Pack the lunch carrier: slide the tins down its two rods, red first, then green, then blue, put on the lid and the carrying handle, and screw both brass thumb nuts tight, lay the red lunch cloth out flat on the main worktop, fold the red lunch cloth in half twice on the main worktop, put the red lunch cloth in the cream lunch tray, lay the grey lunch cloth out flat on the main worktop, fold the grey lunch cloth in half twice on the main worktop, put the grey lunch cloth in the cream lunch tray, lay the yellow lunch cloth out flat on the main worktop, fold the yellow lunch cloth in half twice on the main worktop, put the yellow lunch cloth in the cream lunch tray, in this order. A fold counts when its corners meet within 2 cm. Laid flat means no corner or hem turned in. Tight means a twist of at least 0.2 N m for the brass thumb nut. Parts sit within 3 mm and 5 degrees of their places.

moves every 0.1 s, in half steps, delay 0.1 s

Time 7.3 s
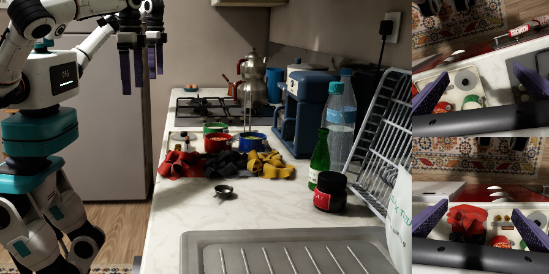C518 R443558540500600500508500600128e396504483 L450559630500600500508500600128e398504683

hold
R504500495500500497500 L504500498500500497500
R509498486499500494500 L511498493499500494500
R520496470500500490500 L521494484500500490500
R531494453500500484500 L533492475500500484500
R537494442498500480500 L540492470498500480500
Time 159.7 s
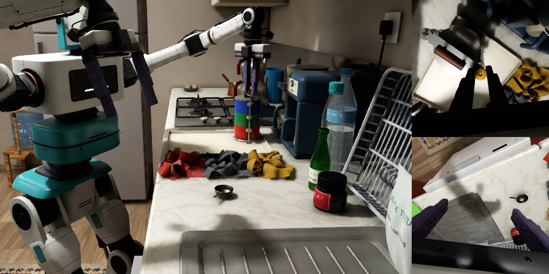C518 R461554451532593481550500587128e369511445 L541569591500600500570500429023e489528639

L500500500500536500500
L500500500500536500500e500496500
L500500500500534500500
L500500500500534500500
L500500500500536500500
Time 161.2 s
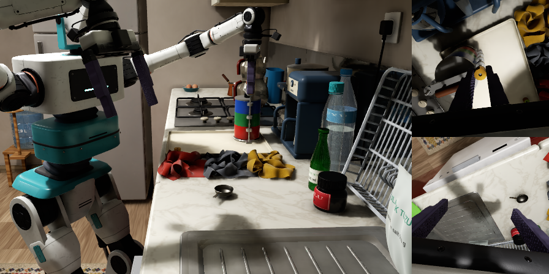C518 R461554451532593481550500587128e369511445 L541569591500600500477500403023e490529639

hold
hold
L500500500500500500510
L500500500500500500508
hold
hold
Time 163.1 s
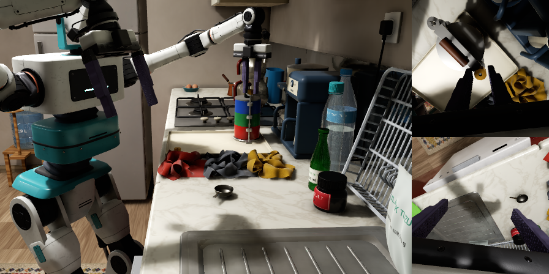C518 R461554451532593481550500587128e369511445 L541569591500600500589500455031e490528639

L500500500500400500500
L500502500500402500500
L500500500500402500500e497492500
L500500500502400501500
L500498500500400500500
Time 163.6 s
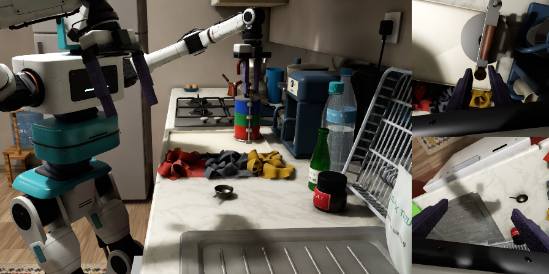C518 R461554451532593481550500587128e369511445 L541569591500600500589500546031e489527639

L500500500500402500500e496494502
L500500500500402500500
L500500500500400500500
L500500500500400500500e497492500
L500500500500402500500
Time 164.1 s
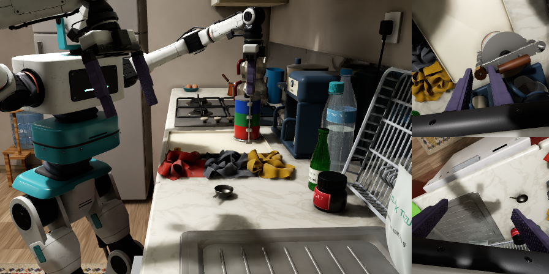C518 R461554451532593481550500587128e369511445 L541569591500600500515500599031e488525639

L500498500500408500500
L500500500500442500500
hold
hold
hold
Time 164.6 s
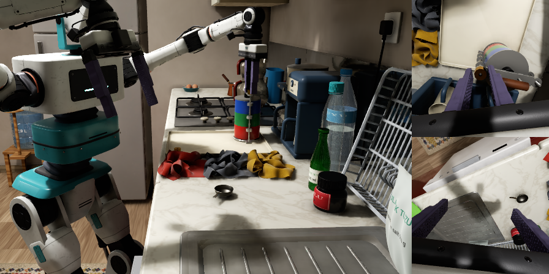C518 R461554451532593481550500587128e369511445 L541569591500600500462500593031e488524639

L500502500500500500469
hold
hold
hold
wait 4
L500500500500514500500
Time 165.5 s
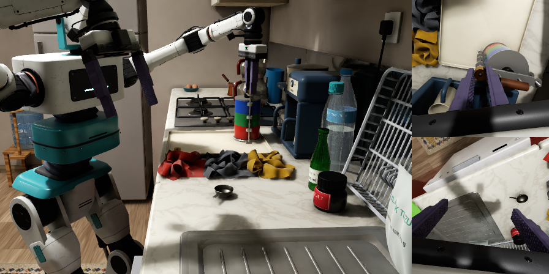C518 R461554451532593481550500587128e369511445 L541569591500600500462500593023e488524639

L500500500500528500500
L500500500500532500500
L500498500500532500500
L500498500500532500500e498494499
L500498500500532500500
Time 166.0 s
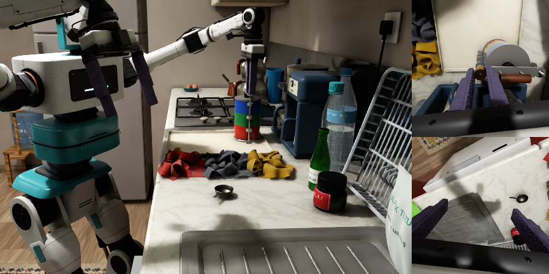C518 R461554451532593481550500587128e369511445 L541569591500600500484500599023e488525639

L500498500500532500500
L500498500500530500500
L500498500500530500500
L500498500500532500500
L500498500500532500500
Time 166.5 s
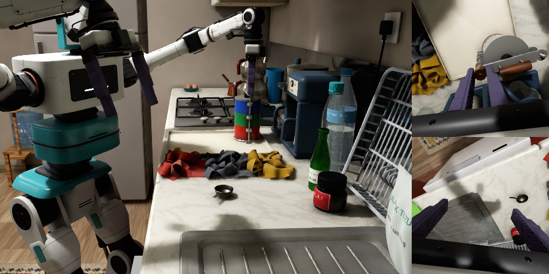C518 R461554451532593481550500587128e369511445 L541569591500600500514500599023e488525639

L500500500500532500500
L500500500500532500500
L500498500500532500500
L500498500500530500500
L500498500500530500500e498494499
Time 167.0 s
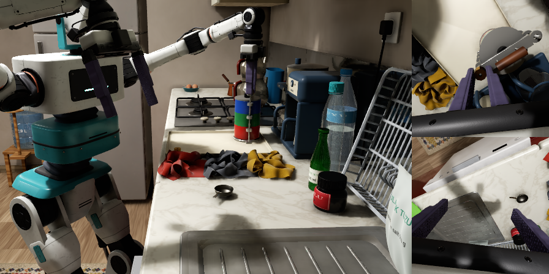C518 R461554451532593481550500587128e369511445 L541569591500600500544500590023e489526639

L500498500500532500500
L500498500500532500500
L500498500500532500500
L500498500500532500500
L500498500500530500500
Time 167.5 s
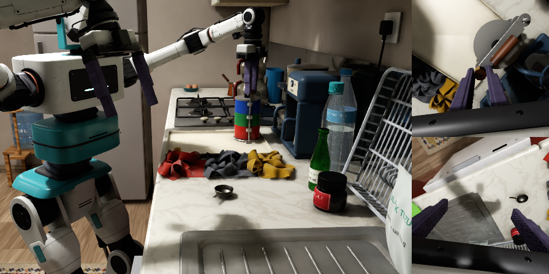C518 R461554451532593481550500587128e369511445 L541569591500600500568500573023e489526639

L500498500500530500500
L500498500500532500500
L500498500500532500500
L500498500500532500500
L500498500500532500500
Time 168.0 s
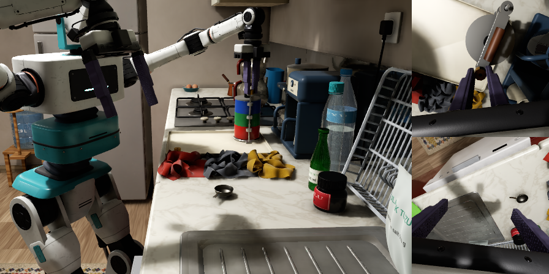C518 R461554451532593481550500587128e369511445 L541569591500600500587500549023e489527639

L500498500500530500500e498494499
L500498500500530500500
L500498500500532500500
L500498500500532500500
L500498500500532500500
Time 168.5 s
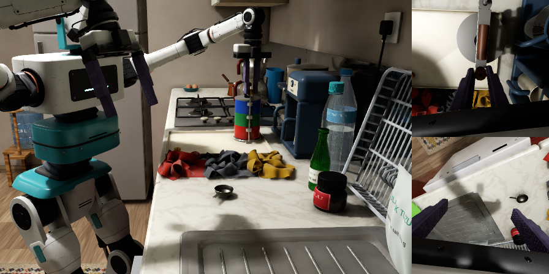C518 R461554451532593481550500587128e369511445 L541569591500600500598500521023e489527639

L500498500500532500500
L500498500500530500500
L500498500500530500500
L500498500500532500500
L500498500500532500500
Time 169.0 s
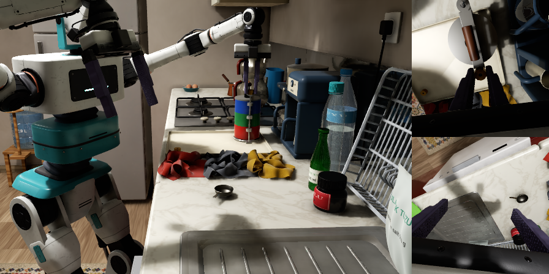C518 R461554451532593481550500587128e369511445 L541569591500600500600500491023e489527639

L500498500500532500500
L500498500500532500500e498494499
L500498500500532500500
L500498500500530500500
L500498500500530500500
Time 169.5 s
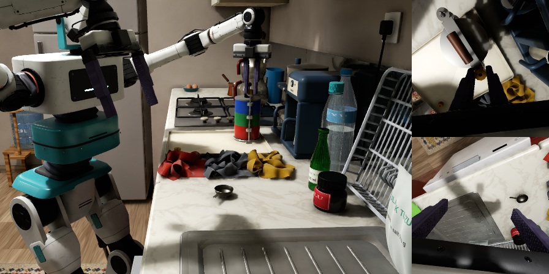C518 R461554451532593481550500587128e369511445 L541569591500600500592500461023e489527639

L500498500500532500500
L500498500500532500500
L500498500500532500500
L500498500500532500500
L500498500500532500500
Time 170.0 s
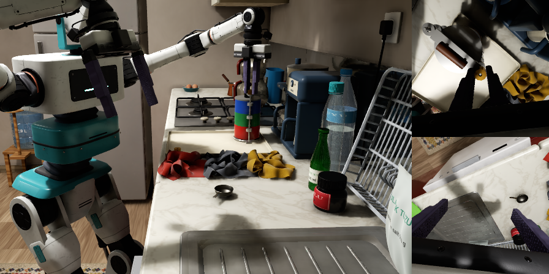C518 R461554451532593481550500587128e369511445 L541569591500600500576500435023e490528639

L500498500500530500500
L500498500500530500500e498494499
L500498500500532500500
L500498500500532500500
L500498500502532501500
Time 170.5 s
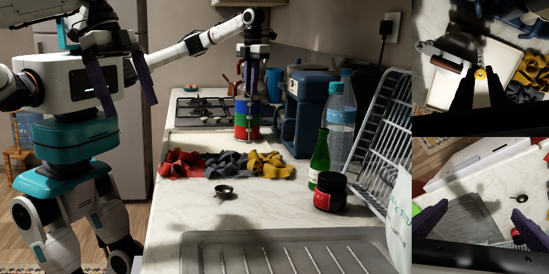C518 R461554451532593481550500587128e369511445 L541569591500600500554500416023e489528639

L500498500502532501500
L500498500500532500500
L500498500500530500500
L500498500500530500500
L500498500500532500500
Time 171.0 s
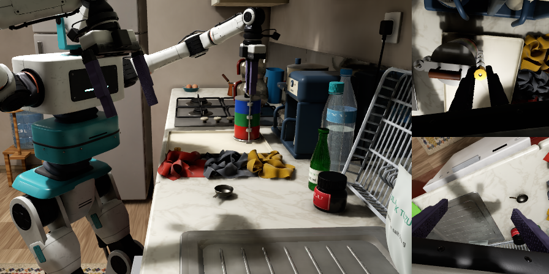C518 R461554451532593481550500587128e369511445 L541569591500600500526500403023e490529638

L500498500500532500500
L500498500500532500500
L500498500500532500500e497492500
L500498500500530500500
L500498500500530500500
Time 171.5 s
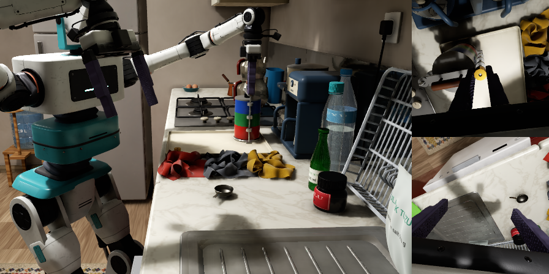C518 R461554451532593481550500587128e369511445 L541569591500600500496500400023e490529639

L500498500500530500500
L500498500500518500500
hold
hold
L500498500500500500510
L500498500500500500509
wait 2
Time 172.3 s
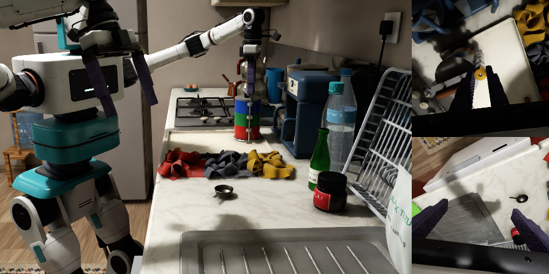C518 R461554451532593481550500587128e369511445 L541569591500600500476500403023e490529639

hold
hold
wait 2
L499496502500496500500
L499490502500490500500
L500480500500480500500
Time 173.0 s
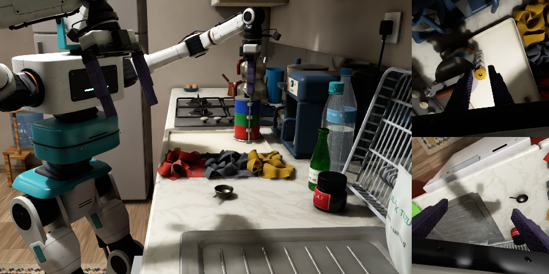C518 R461554451532593481550500587128e369511445 L541569591500600500477500403032e490529638

L497474497500472500500e498480490
L487482494500468500500e493476499
L479492491500468500500e491486508
L473498489500466500500e494494511
L470500489500466500500e491492514
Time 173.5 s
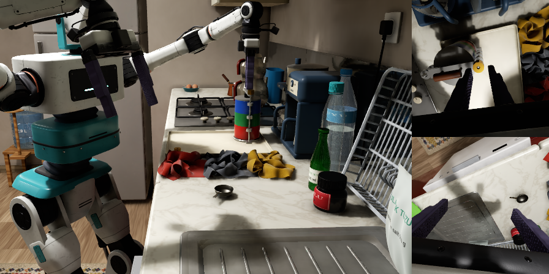C518 R461554451532593481550500587128e369511445 L539564590500600500502500400032e488525638

L469502488499466502500e489486514
L469502488499466502500e491488511
L470500489500466500500
L470502489500466500500
L469504488499468502500
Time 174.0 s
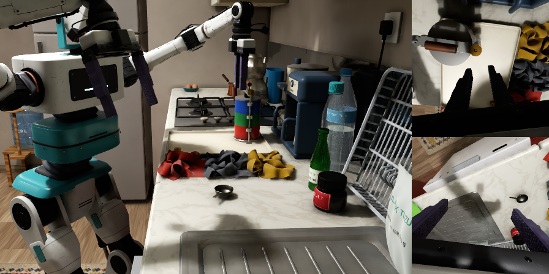C518 R461554451532593481550500587128e369511445 L530564587500600500535500406032e486522642

L467508486500468503500
L463518485502466501500
L460528483500466500500
L458532482500466500500e494502513
L458534482499466502500e494502511
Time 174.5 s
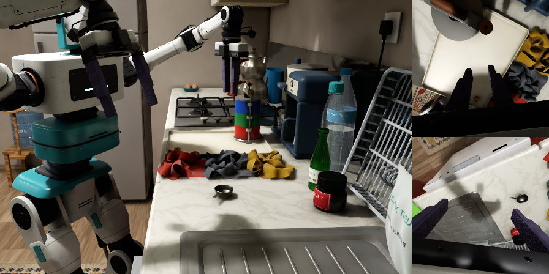C518 R461554451532593481550500587128e369511445 L521568583500600500562500422032e485523645

L458532482499466502500e495502509
L458534482500466500500
L458532482500466500500
L458534482499466502500
L458534482499466502500
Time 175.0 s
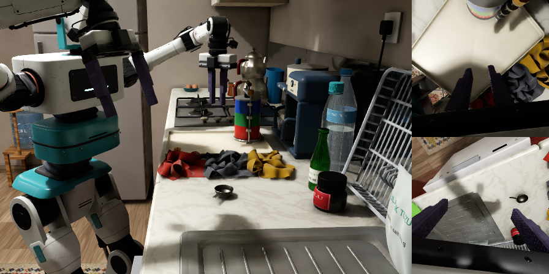C518 R461554451532593481550500587128e369511445 L509578578500600500584500446032e484524647

L459534484500466503500
L458532482502468501500
L458532482500468500500
L458532482500466500500
L458534482499466502500
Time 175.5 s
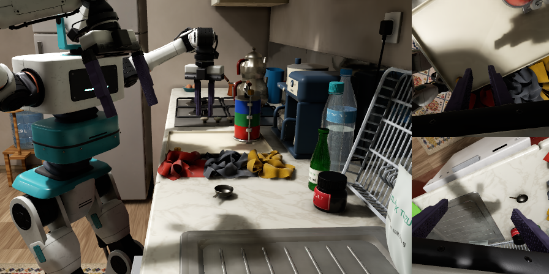C518 R461554451532593481550500587128e369511445 L497587573500600501597500475032e485524646

L458534482499466502500
L460532483499466502500
L458532482500466500500
L458534482500466500500
L458534482500466500500
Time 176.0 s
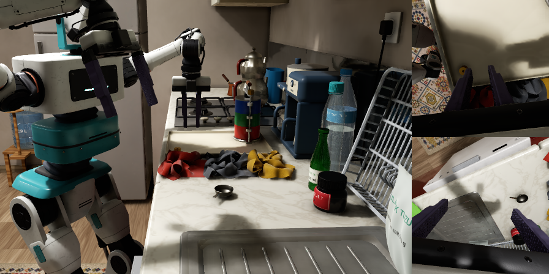C518 R461554451532593481550500587128e369511445 L486596568500600500600500508032e486524642

L460534483499468502500
L466538485499472502500
L472544487500478500500
L482552493500488500500e509504482
L491554498
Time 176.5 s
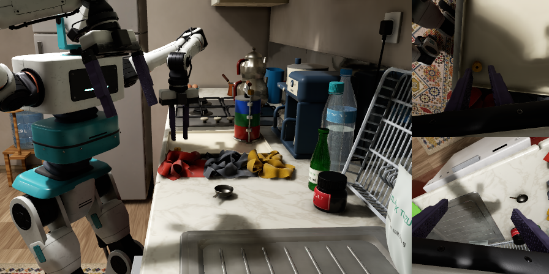C518 R461554451532593481550500587128e369511445 L476607563500600501594500535032e489524635

L497542500
L500528500
L500512500
hold
hold
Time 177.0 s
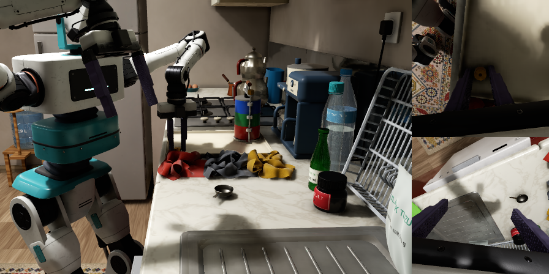C518 R461554451532593481550500587128e369511445 L475616563500600501593500536032e491527633

L500500500
hold
hold
L501500498500500500497
L501500498500500500468
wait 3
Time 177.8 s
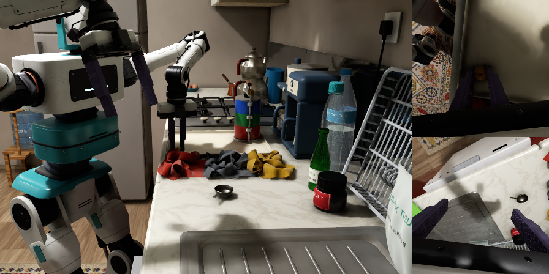C518 R461554451532593481550500587128e369511445 L475616563500600500593500536023e491527633

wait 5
L500490500500496500500
L501478498500490500500
L503460500500482500500
L505448504500474500500
L511454512498468499500
